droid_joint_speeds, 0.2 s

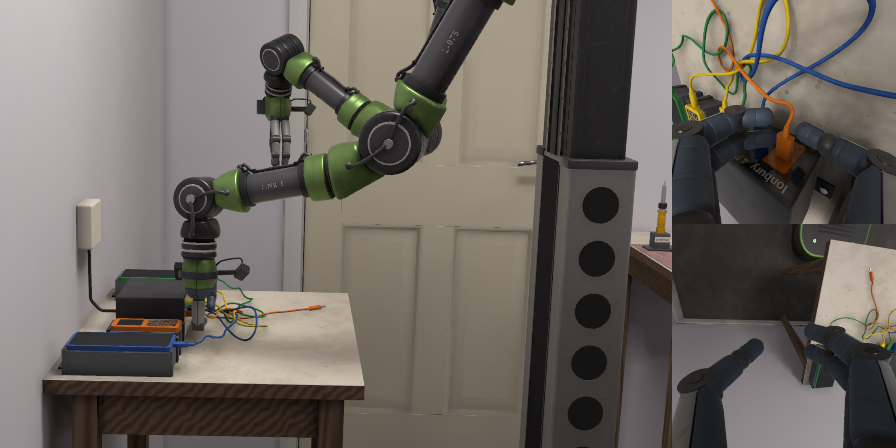R joints 29 9 113 -23 -101 -138, 443 -452 1082, -3 17 -99, -17 97 17, 40, tips 0 -29 145, 12 28 147, -12 28 147. L joints -13 20 57 -6 -78 -77, 559 39 853, -1 -56 -83, 3 83 -56, 20, tips 0 19 130, 12 -18 131, -12 -18 131. Torso joints 788. Base. Camera 393 1846 1347, -4 -98 -17, -100 3 3

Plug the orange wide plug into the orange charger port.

[0.00, 0.00, 0.00, 0.00, 0.00, 0.00, 0.68, 0.000, 0.000, 0.000, 0.000, 0.000, 0.000, 0.000, 0.000, 0.000, 0.00, -0.01, 0.03, 0.00, -0.02, 0.00, 0.83, 0.000, -0.008, -0.003, 0.000, 0.006, -0.001, 0.000, 0.000, 0.000, 0.000, 0.000, 0.000, 0.00]
